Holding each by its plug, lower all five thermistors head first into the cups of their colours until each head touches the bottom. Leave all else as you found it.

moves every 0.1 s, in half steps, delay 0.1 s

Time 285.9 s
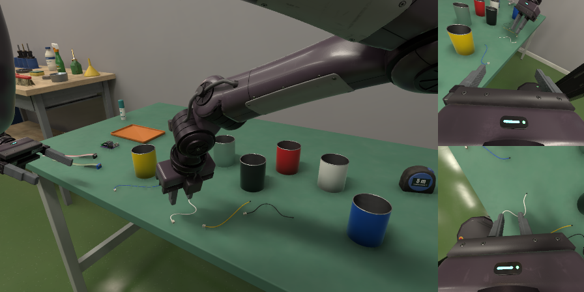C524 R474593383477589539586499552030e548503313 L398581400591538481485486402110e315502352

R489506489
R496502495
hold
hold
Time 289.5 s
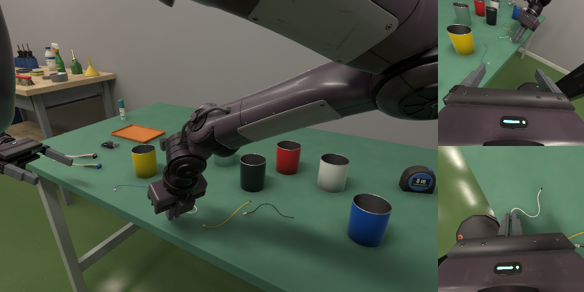C524 R470601381476589539584500554005e546508313 L398581400591538481485486402110e315502352

R523422508502520499500
R531416511502522499500
R544418516502522499500
R556426520500522500500
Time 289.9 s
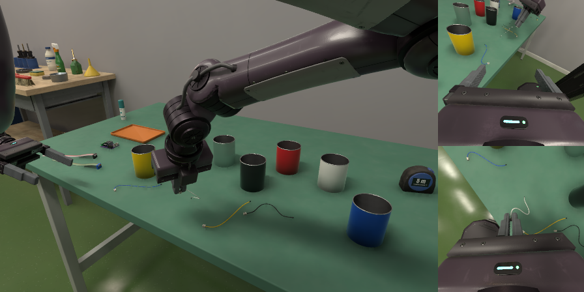C524 R476583384482588544591499540005e549499312 L398581400591538481485486402110e315502352

R569432525501524502500
R579436527503524501500
R583442528502522499500
R586448529502522499500
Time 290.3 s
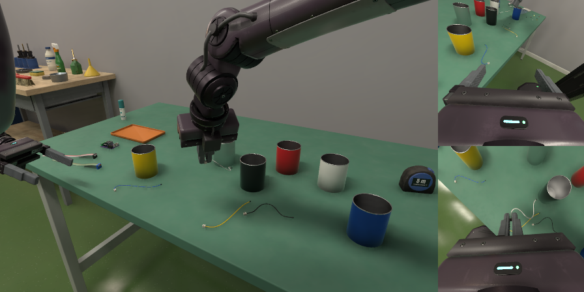C524 R493568389490588547597499523005e553485308 L398581400591538481485486402110e315502352

R591460531502522499500
R591472531502522499500
R591486531502524499500
R586494529503524501500
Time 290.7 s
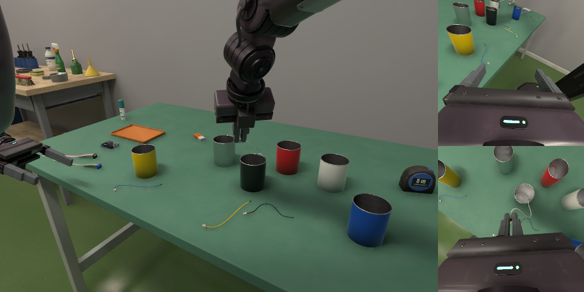C524 R513561396498587549600499506005e553475303 L398581400591538481485486402110e315502352

R576498525503522501500
R565498520502522499500
R560498518502522499500
R555498518504524498500
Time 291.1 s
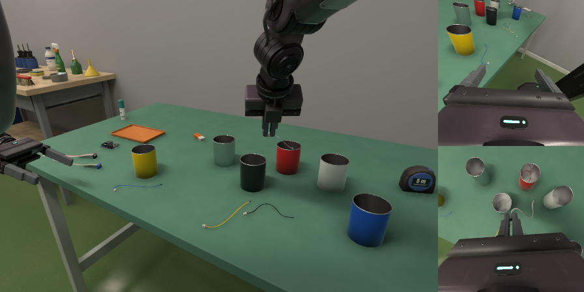C524 R530560402506587550599499488005e553473303 L398581400591538481485486402110e315502352

R555498516504524498500
R555498516502522499500
R555498516502522499500
R552496515502522499500
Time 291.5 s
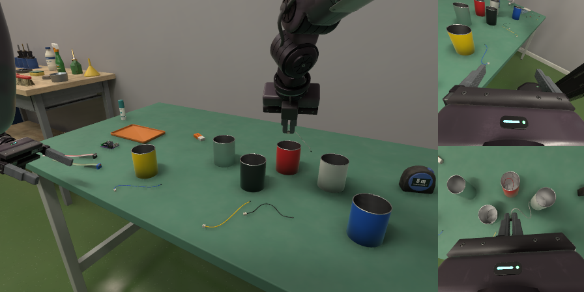C524 R542561406515586549596499471005e553475304 L398581400591538481485486402110e315502352

R549496514502522499500
R541498511502518499500
R529498507502512499500
R516496502500508500500
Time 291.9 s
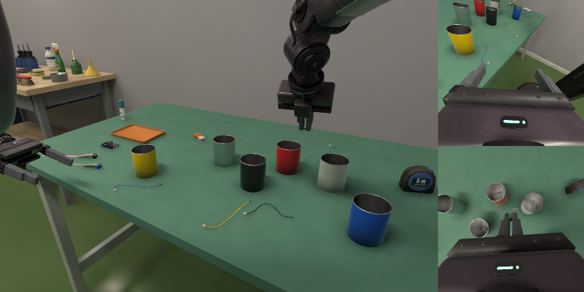C524 R553561410523585547590500457005e553479306 L398581400591538481485486402110e315502352

R506496500
hold
hold
R497498497
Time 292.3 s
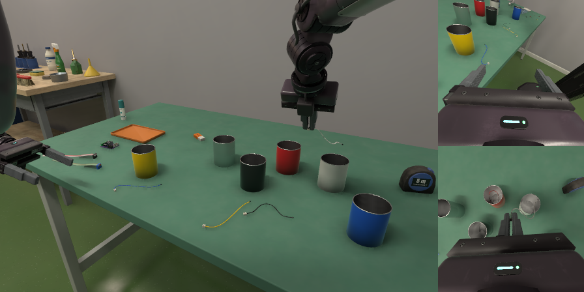C524 R554560410524585546589500455005e553480307 L398581400591538481485486402110e315502352

hold
R497498497
R494498496
hold
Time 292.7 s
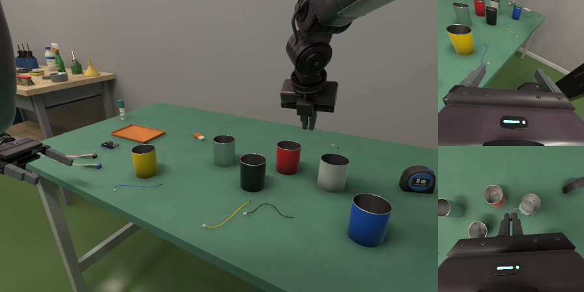C524 R554560410524585546589500455005e553480307 L398581400591538481485486402110e315502352

hold
hold
hold
hold
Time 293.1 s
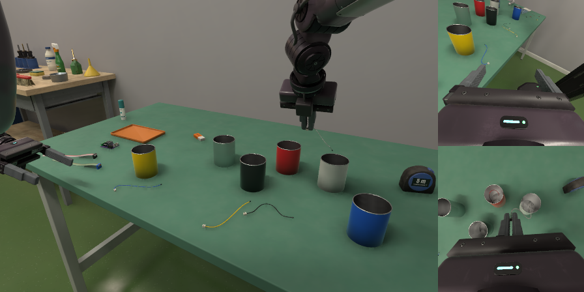C524 R553560410524585546589500455005e553480307 L398581400591538481485486402110e315502352

hold
hold
hold
hold
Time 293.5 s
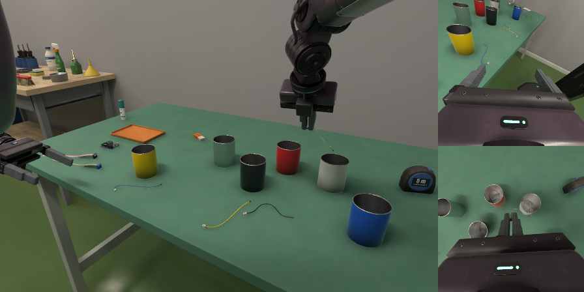C524 R554560410524585546589500455005e553480307 L398581400591538481485486402110e315502352

hold
hold
hold
hold
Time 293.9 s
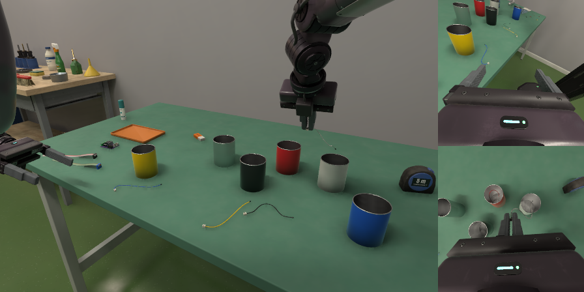C524 R554560410524585546589500455005e553480307 L398581400591538481485486402110e315502352

hold
hold
R499502498
R502510499
R504520498502500499500
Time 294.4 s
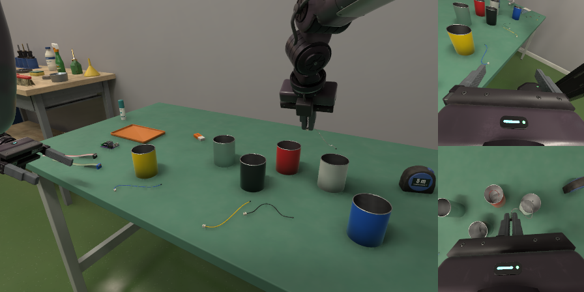C524 R554561410524585546589500455005e553480307 L398581400591538481485486402110e315502352

R505530502
R509538507
R514542512
R521538515
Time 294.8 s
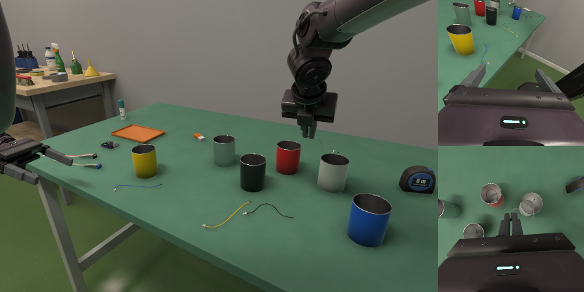C524 R556569412524585547589500455005e552485309 L398581400591538481485486402110e315502352

R528534514
R536528509
R542524502
R546522496
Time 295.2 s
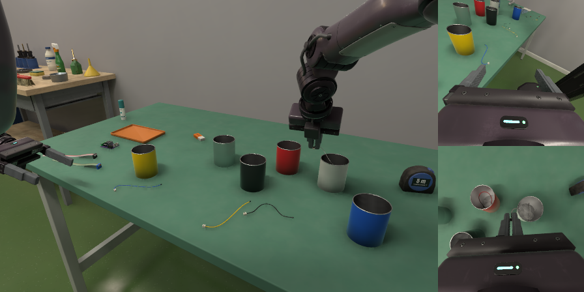C524 R562576415524585547589500455005e552490311 L398581400591538481485486402110e315502352

R544522492
R538524493e497508508
R530526494
R519524499
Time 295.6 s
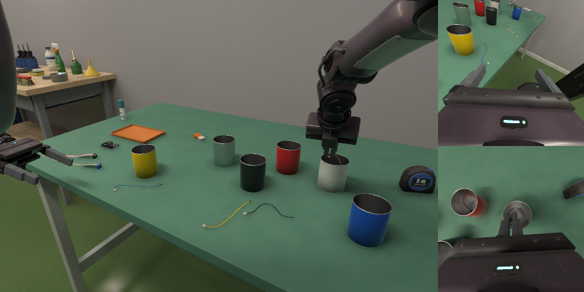C524 R572582414524585547589500455005e551491312 L398581400591538481485486402110e315502352

R509526501
R504518500
R502508499
R499502498
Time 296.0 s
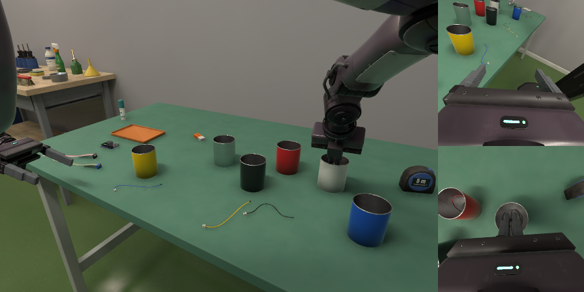C524 R575588414524585547589500455005e550495314 L398581400591538481485486402110e315502352

hold
hold
hold
hold
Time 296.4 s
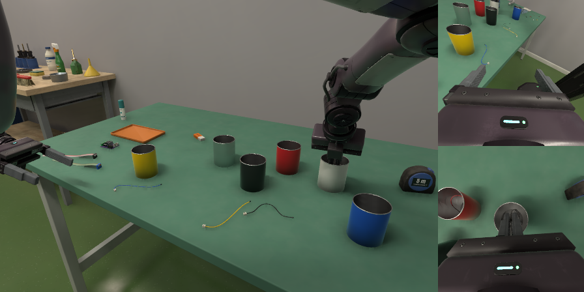C524 R575588414524585547589500455005e550495314 L398581400591538481485486402110e315502352

hold
R499496498
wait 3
R498496496500500500510
R498496496500500500509
hold
hold
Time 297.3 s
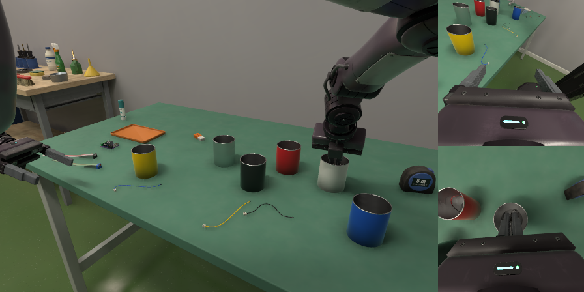C524 R576588414524585547589500455007e550495314 L398581400591538481485486402110e315502352

hold
hold
hold
hold
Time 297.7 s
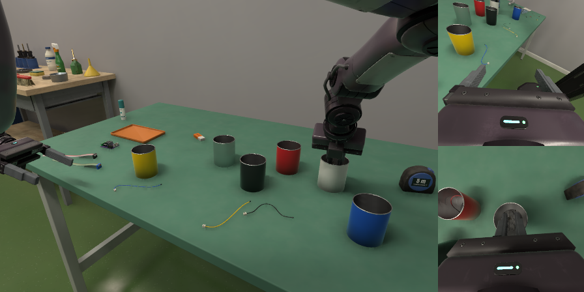C524 R576588414524585547589500455014e550495314 L398581400591538481485486402110e315502352

R497496499
hold
hold
hold
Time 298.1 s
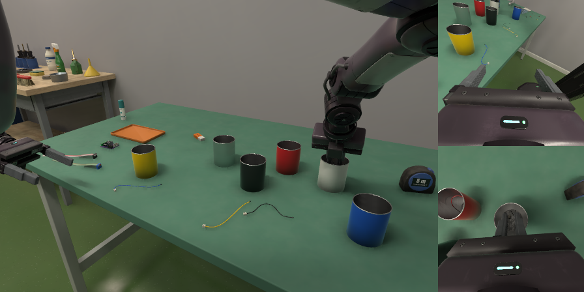C524 R576588414524585547589500455014e550495314 L398581400591538481485486402110e315502352

R496488491
R491478484
R488462477
R485450469
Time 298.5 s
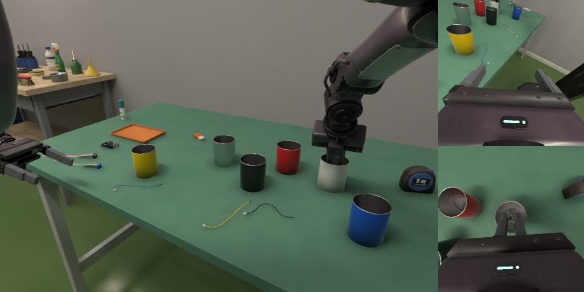C524 R574585412524585547589500455014e551493312 L398581400591538481485486402110e315502352

R481446460
R478452457
R480466463
R484478472
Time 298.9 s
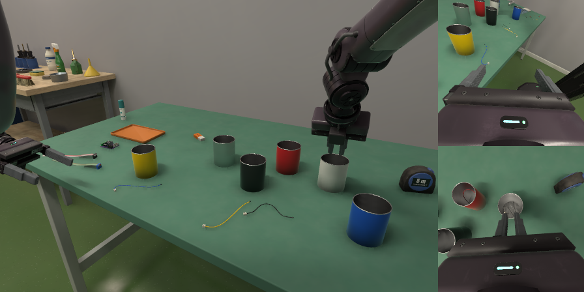C524 R571574404524585547589500455014e553480305 L398581400591538481485486402110e315502352

R491490484
R497496493
hold
hold
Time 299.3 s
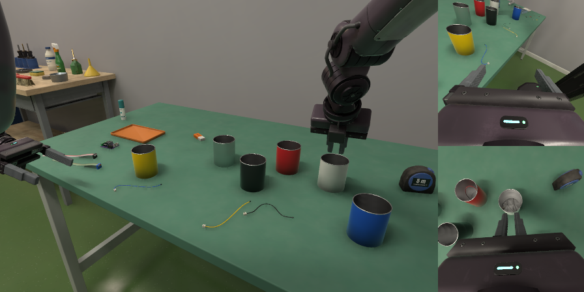C524 R569573402524585547589500455014e553475303 L398581400591538481485486402110e315502352

hold
hold
R492500497500496500516
R482502494500490500500
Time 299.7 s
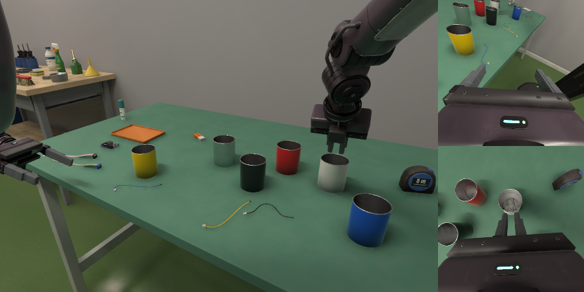C524 R569573402524585547590500455014e553475303 L398581400591538481485486402110e315502352

R465506489499480498500
R453510485499472498500
R443512483500468500500
R440512482500464500500
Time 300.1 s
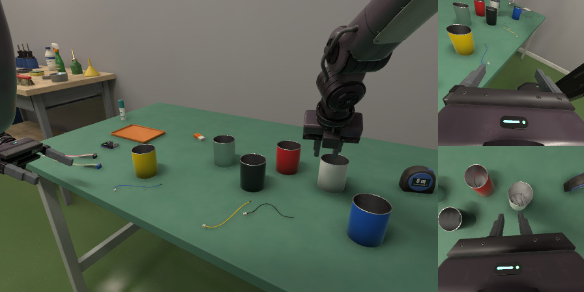C524 R561575400516585550596499471030e553473302 L398581400591538481485486402110e315502352

R438514481497462499500
R438516481497464499500
R438514481500464500500
R437514479500462500500
